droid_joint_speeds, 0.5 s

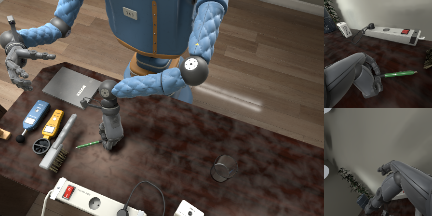R joints 35 23 -3 104 98 -49 30, 578 -149 1055, -5 100 4, 97 4 24, 96, tips 17 -13 122, 29 106 124, 6 107 125, -18 107 121. L joints 87 11 -106 81 -138 77 -33, 629 34 748, 26 -33 -91, -59 -80 12, 0, tips 18 -34 107, 25 -54 108, 6 -44 71, -13 -40 63. Torso joints 267. Camera 881 339 1613, -48 -15 -87, -35 93 3

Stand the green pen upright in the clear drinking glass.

[0.00, 0.00, 0.00, 0.00, 0.00, 0.00, 0.00, 0.00, 0.000, 0.000, 0.000, 0.000, 0.000, 0.000, 0.000, 0.000, 0.000, 0.000, 0.000, 0.000, 0.16, 0.04, 0.06, 0.11, 0.17, 0.16, -0.13, 1.00, 0.001, 0.003, 0.001, 0.000, -0.001, 0.002, 0.000, 0.000, -0.007, 0.000, -0.002, -0.006, 0.000]
